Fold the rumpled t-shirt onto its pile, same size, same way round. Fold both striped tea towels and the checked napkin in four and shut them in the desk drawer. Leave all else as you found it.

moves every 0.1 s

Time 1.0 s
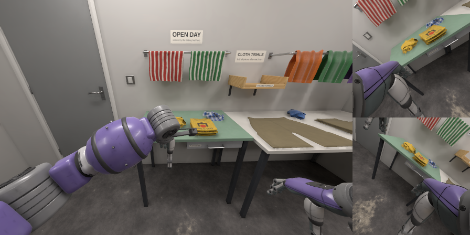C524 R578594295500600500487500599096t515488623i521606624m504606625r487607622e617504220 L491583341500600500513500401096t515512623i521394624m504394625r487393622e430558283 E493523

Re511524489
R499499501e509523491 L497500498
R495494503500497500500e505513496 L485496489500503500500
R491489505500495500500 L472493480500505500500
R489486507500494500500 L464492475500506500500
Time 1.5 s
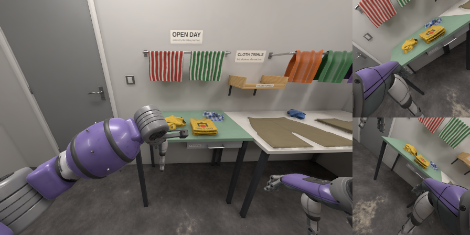C524 R575591297500600500482500598096t515488623i521606624m504606625r487607622e621512217 L483581336500600501508501400096t515512623i521394624m504394625r487393622e423559280 E493523

R488486507500493500500 L463492474500507500500
R488486507500493500500 L464492474499507500500
R488486507500493500500 L464492474499507500500
R489486507500494500500 L463492474499507500500e461495472
R489486508500494500500 L463491474500507500500
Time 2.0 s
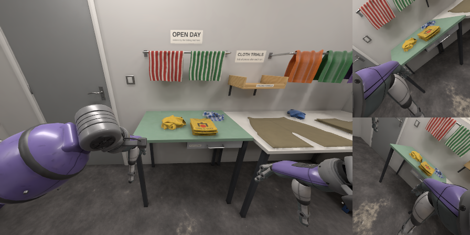C524 R569583301500600500471500596096t515488623i521606624m504606625r487607622e621512221 L464577322500600500495500400096t515512623i521394624m504394625r487393622e402559267 E493523

R489486508500493500500 L463491474500506500500
R489487507500493500500 L465492474499506500500
R489486507500494500500 L463492474499507500500
R488486507500494500500 L464492475499507500500
R488486507500493500500 L464492475499506500500
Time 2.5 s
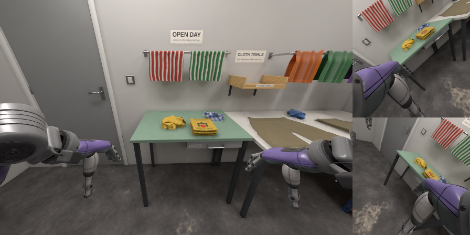C524 R564576304500600500460500592096t515488623i521606624m504606625r487607622e622516226 L446572309500600500484501401096t515512623i521394624m504394625r488393622e385555247 E493523

R489487507500493500500 L464492474499506500500
R489487507500494500500 L464492474500506500500
R488486508500494500500 L463491474500507500500
R488486508500493500500e502520520 L464492475499507500500
R490488507500494501500e499507515 L466492477499506500500
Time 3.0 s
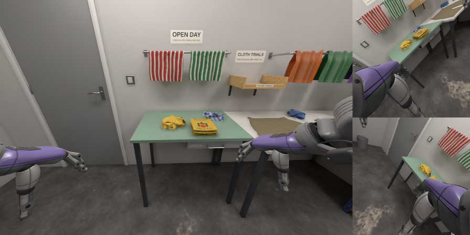C524 R557568308500600500448500585096t515488623i521606624m504606625r487607622e623526235 L426568294500600500471500404096t515512623i521394624m504394625r488393622e374545218 E493523

R494492504e498498508 L478495485500503500500
R498496501500499500500 L492498494
hold
hold
hold
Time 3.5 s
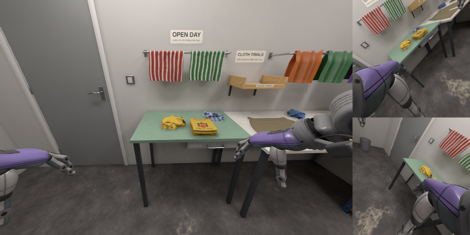C524 R556567309500600499447500585096t515488623i521606624m504606625r487607622e623526237 L422567292500600500470500405096t515512623i521394624m504394625r487393622e374539209 E493523

R499500500
B502500500
B507500499
B515501498
B525501497
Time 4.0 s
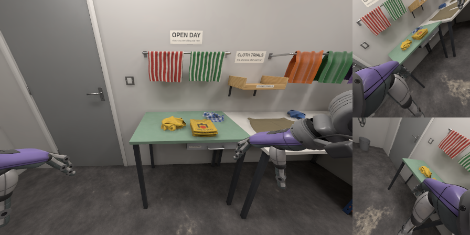C523 R556567309500600500447500585096t515488623i521606624m504606625r487607622e623525237 L422567292500600500470500405096t515512623i521394624m504394625r487393622e374539209 E493523

R500501502500500500500 B533502496
B540502495
B547502494
B554502494
B558502493
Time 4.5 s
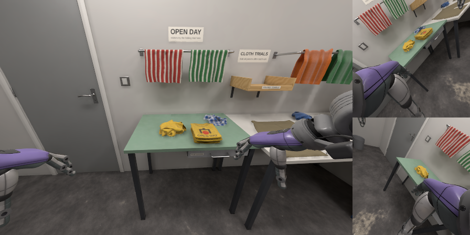C523 R556567309500600500447500585096t515488623i521606624m504606625r487607622e624526235 L422567292500600500470500405096t515512623i521394624m504394625r487393622e374539206 E493523

B564503492
B566503492
B569503492
B572503492
B572503491
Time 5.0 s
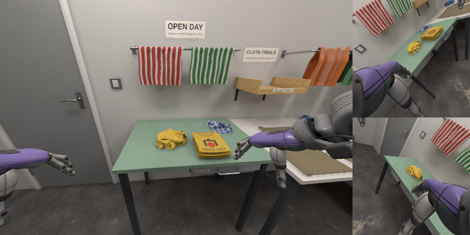C524 R556567309500600500447500585096t515488623i521606624m504606625r487607622e624526234 L422567292500600500470500405096t515512623i521394624m504394625r487393622e374539205 E493523

B572503491
B570503492
B569503492
B566502492
B561502492
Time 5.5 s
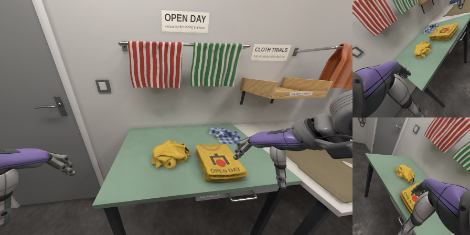C524 R556567309500600500447500585096t515488623i521606624m504606625r487607622e624526234 L422567292500600500470500405096t515512623i521394624m504394625r487393622e374539205 E493523

B556502493
B550502494
B545502495
B537502496
B529502497
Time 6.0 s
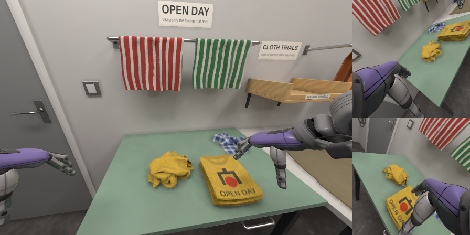C524 R556567309500600500447500585096t515488623i521606624m504606625r487607622e623526235 L422567292500600500470500405096t515512623i521394624m504394625r487393622e374539207 E493523

B522501497
B513500498
hold
hold
hold
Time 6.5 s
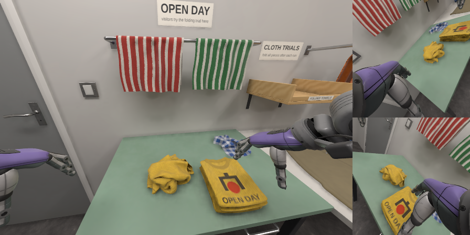C523 R556567309500600500447500585096t515488623i521606624m504606625r487607622e623526238 L422567292500600500470500405096t515512623i521394624m504394625r487393622e374539210 E493523

hold
hold
hold
hold
E501503
E507521
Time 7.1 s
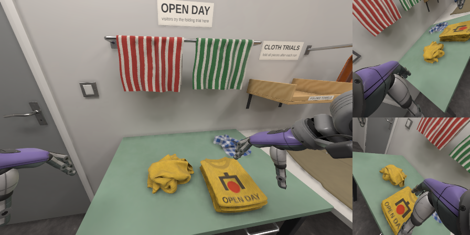C524 R556567309500600500447500585096t515488623i521606624m504606625r487607622e623526237 L422567292500600500470500405096t515512623i521394624m504394625r487393622e374539210 E493524

E517549
E525574
E527582
E521564
hold
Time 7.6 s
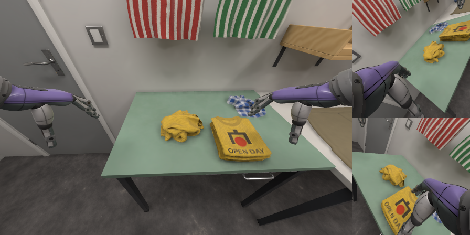C544 R565558304500600500457500590096t515488623i521606624m504606625r487607622e624517225 L430558302500600500459500409096t515512623i521394624m504394625r487393622e373530226 E499543

hold
hold
hold
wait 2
R499500501
R496502506500499500500t500506501i500494501m500494500r500494500
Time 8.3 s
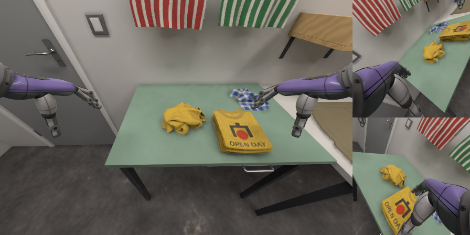C545 R566557304500600500458500591096t515488623i521606624m504606625r487607622e624515224 L431557303500600500458500409096t515512623i521394624m504394625r487393622e373529228 E500545

R491505513500498500500t500511501i500489501m500488500r500488500
R484509522500497500500t500511501i500488501m500488500r500488500
R479512528500496500500t500512500i500488500m500488500r500488500
R476513531500496500500t500512500i500489500m500488500r500488500
R476513531501496501500t500504500i500499500m500499500r500494500
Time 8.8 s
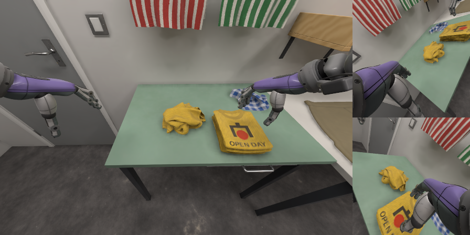C545 R558562315501600499453501588069t515504624i521588626m504589625r488589622e615497238 L431557303500600500458500409096t515512623i521394624m504394625r487393622e373529228 E500545

R476513531501496501500t501516500i500492500m500495500r500494500
R477513532501495500500t500504500i500496500m500496500
R477512531501495500500t500509500m500496500
R477512531501496501500t501521497i500488499m500491499
R477512531501496501500t500497500i500501500m500499500
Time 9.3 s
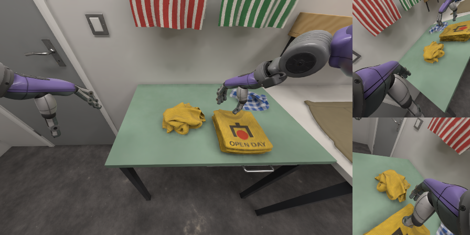C545 R546568330500600499446501584053t515515625i521582626m504584625r488583622e603492259 L431557303500600500458500409096t515512623i521394624m504394625r487393622e373529228 E500545

R478512530501496500500i500503500
R482510525501497500500e485513526
R487507518500498500500i500502500e493516518
R494504510e497509509
hold
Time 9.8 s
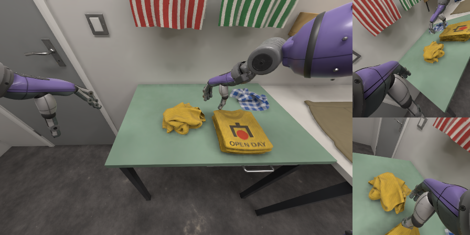C545 R536574343500600499441501581057t515511625i521583626m504583625r488583622e596498271 L431557303500600500458500409096t515512623i521394624m504394625r487393622e373529228 E500545

hold
hold
R496501502501502500500
R491502505501505500500e492500507
R484504508500508500500e487500511
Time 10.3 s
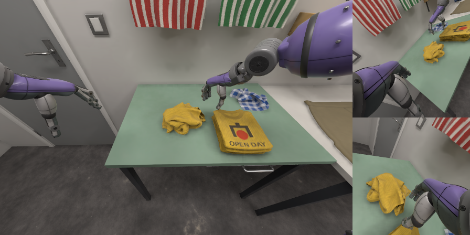C545 R535574344500600500444500583057t515511625i521583626m504583625r488583622e594497272 L431557303500600500458500409096t515512623i521394624m504394625r487393622e373529228 E500545

R481507510500511500500e481499515
R479509511500513500500e479501516
R480513510500514500500e482509517
R483515509500515500500e489520517
R486515508500515500500e497529515
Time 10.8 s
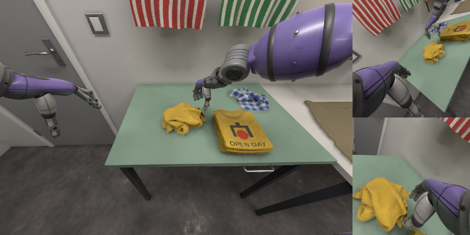C545 R526579348501600500462501592057t515511625i521583626m504583625r488583622e585501281 L431557303500600500458500409096t515512623i521394624m504394625r487393622e373529228 E500545

R489518506500514501500e499534514
R493521505501513500500e499532511
R496523504501511500500e499532509
R497524502500509500500e500532508
R499520501500506500500e500525504
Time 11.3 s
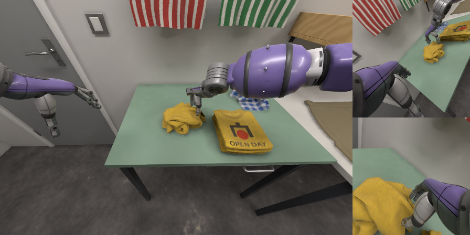C545 R521591351500600500486500599057t515511625i521583626m504583625r488583622e584518287 L431557303500600500458500409096t515512623i521394624m504394625r487393622e373529228 E500545

R499514501501504500500e499518503
R500508500e500509501
Re501504500
hold
hold
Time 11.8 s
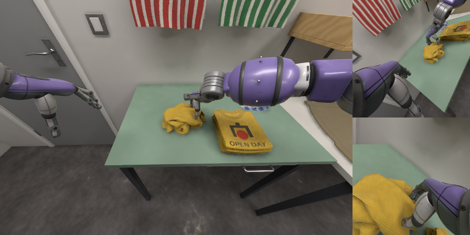C545 R521595351500600500490500599057t515511625i521583626m504583625r488583622e584523287 L431557303500600500458500409096t515512623i521394624m504394625r487393622e373529228 E500545

hold
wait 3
Rt500505500i500495500m500495500r500495500
hold
Rt500505500i500495500m500495500r500495500
Rt500504500i500495500m500495500r500495500
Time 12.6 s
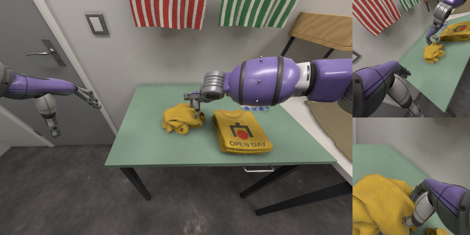C545 R521595351500600500489500599048t515515625i521578626m504578625r488579622e584523287 L431557303500600500458500409096t515512623i521394624m504394625r487393622e373529228 E500545

Rt500504500i500495500m500495500r500495500
Rt500504500i500494500m500495500r500495500
Rt500504500i500494500m500495500r500495500
Rt500504500i500494500m500495500r500495500
Rt499504500i500494500m500495500r500495500
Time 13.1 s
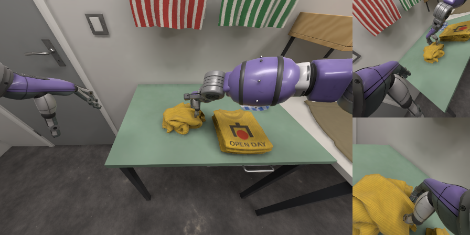C545 R521595351500600500489500599034t516521625i521570626m504571625r488571622e584523287 L431557303500600500458500409096t515512623i521394624m504394625r487393622e373529228 E500545

Rt499505500i500494500m500495500r500495500
Rt500505500i500494500m500495500r500495500
Rt500505500i500494500m500495500r500495500
Rt500505500i500494500m500495500r500495500
Rt500505500i500494500m500495500r500495500
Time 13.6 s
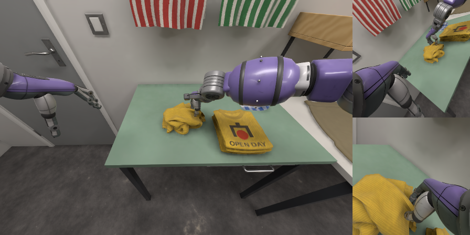C545 R521595351500600500489500599019t515528625i521561626m504563625r488563622e584523287 L431557303500600500458500409096t515512623i521394624m504394625r487393622e373529228 E500545

Rt500505500i500493500m500495500r500494500
Rt500506500i500493500m500495500r500494500
Rt500506500i500493500m500495500r500494500
Rt500506500i500492499m500494500r500494500
Rt500506500i500493498m500494500r500494500
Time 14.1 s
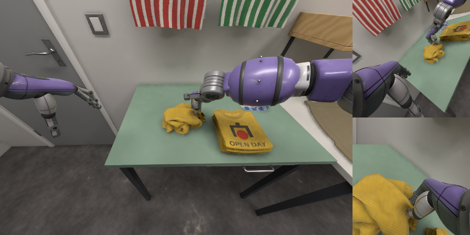C545 R521595351500600500489500599006t515534625i521553627m504556626r488555622e584523287 L431557303500600500458500409096t515512623i521394624m504394625r487393622e373529228 E500545

Rt500507499m500494499r500494500
Rt500504499m500493499r500494500
Rt500507498i499496499m500498499
Rt502520494i498489496m500495497
Rt503533487i498482492m501492495
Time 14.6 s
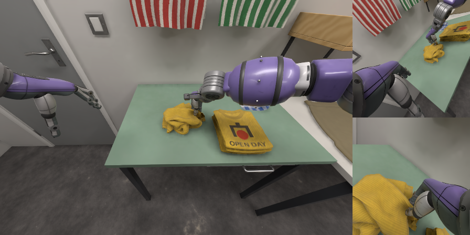C545 R521595351500600500489500599002t515535626i521551626m504552626r488547622e584523287 L431557303500600500458500409096t515512623i521394624m504394625r487393622e373529228 E500545

Rt505541480i498477489m501488493
hold
hold
Ri498476488
hold
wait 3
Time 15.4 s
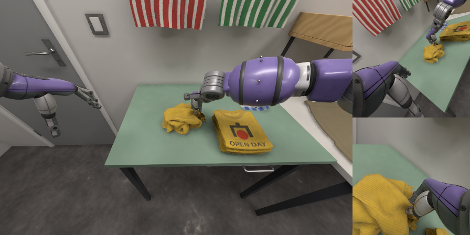C545 R521595351500600500489500599000t515537625i522552626m502553626r488547622e584523287 L431557303500600500458500409096t515512623i521394624m504394625r487393622e373529228 E500545

hold
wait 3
R498492500500499500500
R497482500501498500500
R496471500502498501500
R495465499503498501500
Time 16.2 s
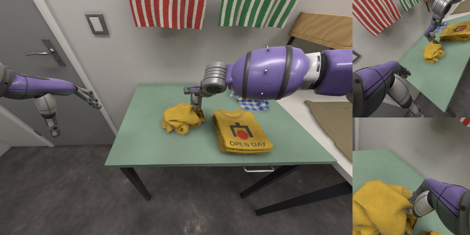C545 R519586351499600502487498599000t515537625i522552626m502553626r488547622e585520286 L431557303500600500458500409096t515512623i521394624m504394625r487393622e373529228 E500545

R494460499504497500500
R493460499504496500500e503485495
R492459498506496502500
R491461497508495503500
R490462496509494503500
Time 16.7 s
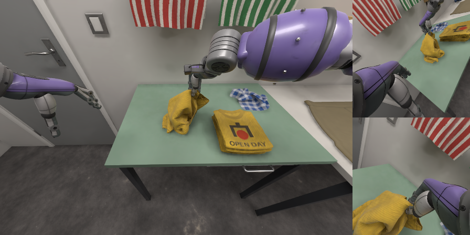C545 R515565351496599514479486597000t515537625i522552626m502552626r488547622e587511283 L431557303500600500458500409096t515512623i521394624m504394625r487393622e373529228 E500545

R489461496510494502500
R488461496510495502500
R488462495510495503500
R489462495510494503500e505493494
R490462495509494503500
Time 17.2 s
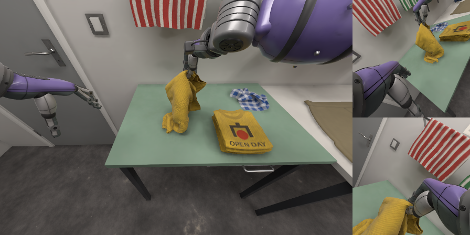C545 R509546349490595529472469591000t515538625i522552626m502552626r488547622e589505279 L431557303500600500458500409096t515512623i521394624m504394625r487393622e373529228 E500545

R492462496509495503500
R493461496510495503500
R496460496510495504500
R498460496510495505500
R498461496510496505500e507496492
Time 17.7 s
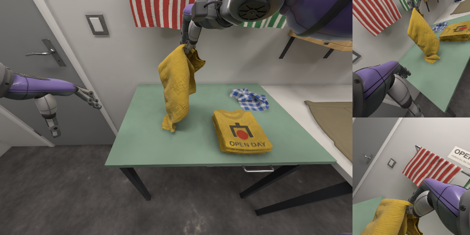C545 R506523347480587546466450580000t515538625i522552626m502552626r488547622e592500275 L431557304500600500458500409096t515512623i521394624m504394625r487393622e373529228 E500545

R497460496510496505500e506497493
R498462496509496504500e506497493
R499461496509495504500
R499460495510495505500
R499461495510496505500
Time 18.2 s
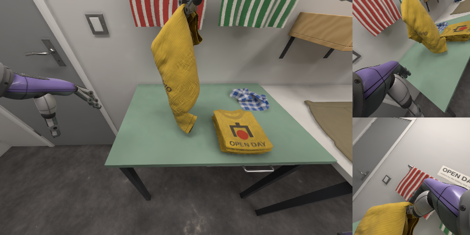C545 R504502345469575558465434567000t515538625i522552626m502552626r488547622e595497271 L431557303500600500458500409096t515512623i521394624m504394625r487393622e373529228 E500545

R500461496510496505500
R500462496509496505500
R501469497507497504500e503499497
R501478498506498503500
R500489499
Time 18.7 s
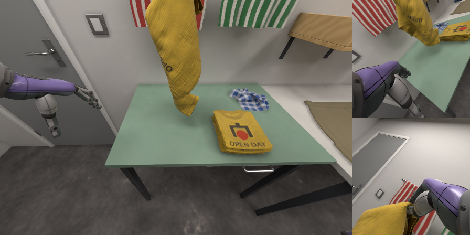C545 R504486344461565565467424556000t515538625i522553626m502552626r488547622e597496268 L431557304500600500458500409096t515512623i521394624m504394625r487393622e373529228 E500545

R500497500
hold
hold
hold
R500500500
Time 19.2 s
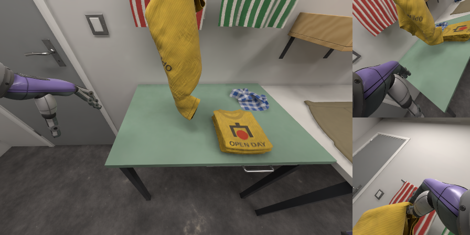C545 R504485344461564566467423555000t515538625i522553626m502552626r488547622e597496268 L431558304500600500458500409096t515512623i521394624m504394625r487393622e373529228 E500545

hold
hold
hold
hold
hold
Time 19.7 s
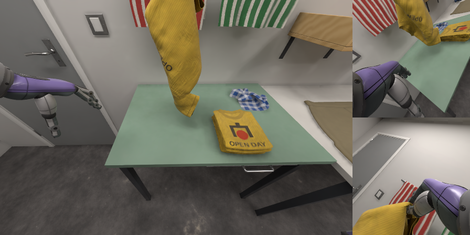C545 R504485344461564566467424555000t515538625i522553626m502552626r488547622e597495268 L431557304500600500458500409096t515512623i521394624m504394625r487393622e373529228 E500545

hold
hold
hold
hold
hold
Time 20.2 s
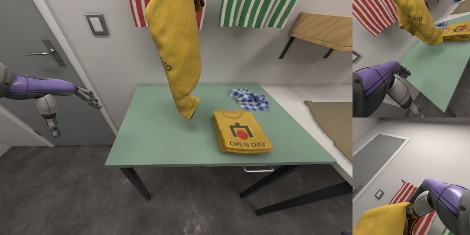C545 R504485344461564566467424555000t515538625i522553626m502552626r488547622e597495268 L431558304500600500458500409096t515512623i521394624m504394625r487393622e373529228 E500545

hold
hold
hold
hold
hold
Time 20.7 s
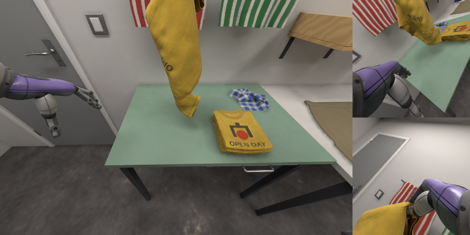C545 R504485344461564566467424555000t515538625i522553626m502552626r488547622e597495268 L431558304500600500458500409096t515512623i521394624m504394625r487393622e373529228 E500545

hold
hold
hold
hold
hold
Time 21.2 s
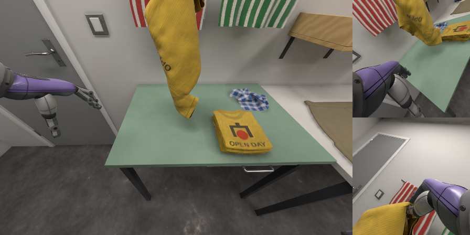C545 R504485344461564566467424555000t515538625i522553626m502552626r488547622e597495268 L431558304500600500458500409096t515512623i521394624m504394625r487393622e373529228 E500545

hold
hold
hold
hold
hold
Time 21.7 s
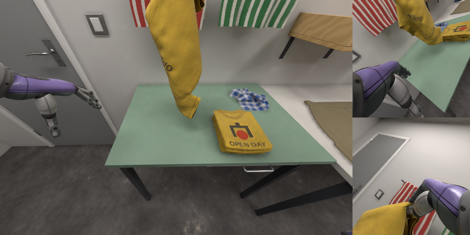C545 R504485344461564566467424555000t515538625i522553626m502552626r488547622e597495268 L431558304500600500458500409096t515512623i521394624m504394625r487393622e373529228 E500545

hold
hold
hold
hold
hold
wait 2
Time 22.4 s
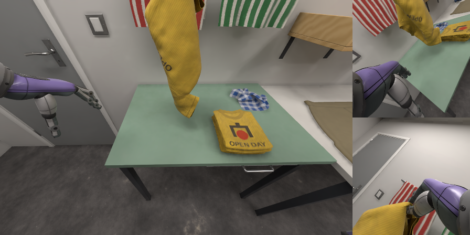C545 R504485344461564566467424555000t515538625i522553626m502552626r488547622e597495268 L431558304500600500458500409096t515512623i521394624m504394625r487393622e373529228 E500545

hold
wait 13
R501500499500497500500 L501501502499499497500
R501500498500494500500 L501502504498499494500
R503500497500491500500 L502503505497498491500
R503500496500488500500 L503503507497498489500
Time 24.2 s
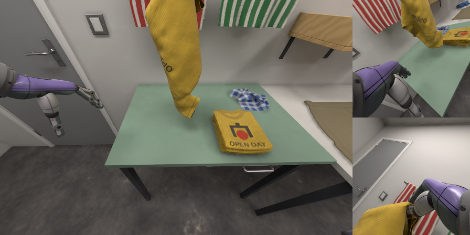C545 R505486343455565561461424552000t515538625i522553626m502552626r488547622e599496267 L432558305510599497460501408096t515512623i521394624m504394625r487393622e373529227 E500545

R503500495500487500500 L504504508496498487500
R503500496500487500500 L504504508496498487500
R503499496500487500500 L503504508496497487500
R504499496500487501500 L503504508496497486500
R503500495500487501500 L504505507496497486500
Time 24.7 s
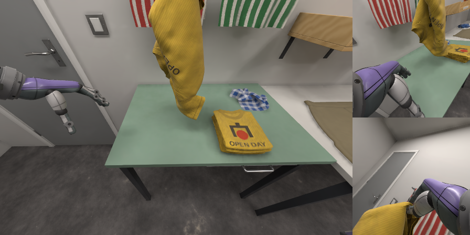C545 R506485340441564549451423541000t515538625i522553626m502552626r488547622e602499265 L435560309534594491465503407096t515512623i521394624m504394625r487393622e373531228 E500545

R502500496500487500500 L504505507497497487500
R502500496500487500500 L503505508497497487500
R502500496500487500500 L503504508496498487500
R503500496500487500500 L504505507496498487500
R502500496500487500500 L504505507496497487500
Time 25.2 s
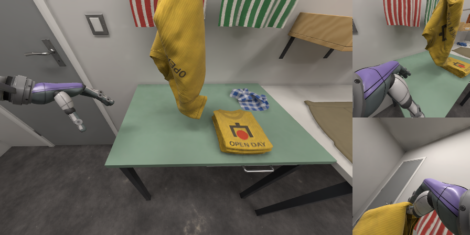C545 R507485338431564534443423529000t515538625i522552626m502552626r488547622e601510271 L438562313556582487470505405096t515512623i521394624m504394625r487393622e373532229 E500545

R502500495500487500500 L504505507496497487500
R502500496501487500500 L504505508496498487500
R503500496500487500500 L504506508496498487500
R503500496500487500500 L504506508496497487500
R502500496500487500500 L505505507496497487500
